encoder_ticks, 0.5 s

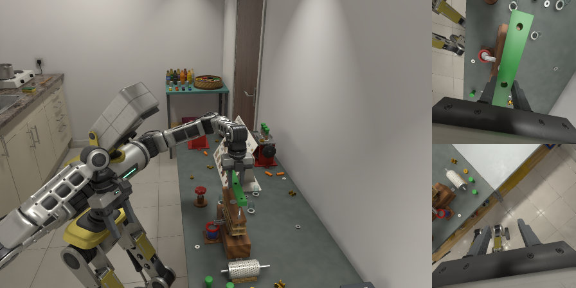R joints 135 72 -84 128 -62 109 -118, 295 -269 333, 29 0 -96, 0 -100 0, 57. L joints 111 35 -91 86 -74 102 -7, 477 167 261, 1 0 -100, 86 51 1, 32. Torso joints 357. Base. Camera 775 -803 911, -33 84 -43, 93 37 2
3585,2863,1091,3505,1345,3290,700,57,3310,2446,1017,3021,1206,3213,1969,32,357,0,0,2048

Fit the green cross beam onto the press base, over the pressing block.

3586,2864,1091,3506,1345,3290,701,57,3295,2461,1013,3056,1199,3196,1984,26,357,0,0,2048
